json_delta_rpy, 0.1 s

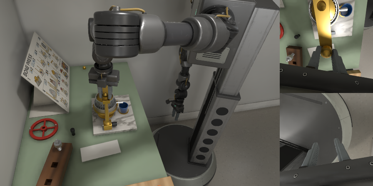R 82 -172 397, 3 24 -97, 47 -86 -19, 40. L 443 330 988, 0 0 -100, -100 -7 0, 27. Base. Camera 219 936 1572, 10 -74 -66, -98 -18 6

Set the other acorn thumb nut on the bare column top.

{"left": {"rotation": {"roll": 0.0, "pitch": 0.0, "yaw": -11.3}, "grip": 0.01}}
